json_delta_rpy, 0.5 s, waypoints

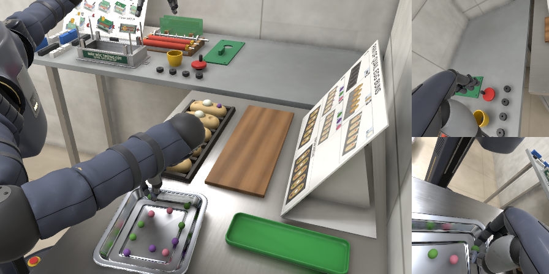R 353 -313 39, 0 0 -100, -49 87 0, 0, tips 15 34 125, 16 56 126, 7 43 70, -10 40 63, -21 39 56. L 501 279 255, 0 0 -100, -100 0 0, 96, tips 15 12 123, 21 -106 124, 4 -106 125, -13 -107 122, -28 -104 102. Camera 291 -941 605, 24 79 -56, 96 -30 -1

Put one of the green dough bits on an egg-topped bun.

{"right": {"position": {"x": 53.7, "y": 65.2, "z": 49.4}, "rotation": {"roll": -0.1, "pitch": -0.1, "yaw": -14.4}, "thumb": {"thumb_x": 0.8, "thumb_y": 7.1, "thumb_z": -1.7}, "index": {"index_x": 1.0, "index_y": -7.0, "index_z": -2.0}, "middle": {"middle_x": 0.0, "middle_y": 0.0, "middle_z": -1.6}, "ring": {"ring_x": 0.0, "ring_y": 0.5, "ring_z": -1.2}, "little": {"little_x": 0.2, "little_y": -0.1, "little_z": -0.1}}, "left": {"position": {"x": -0.1, "y": 0.7, "z": -0.4}}}
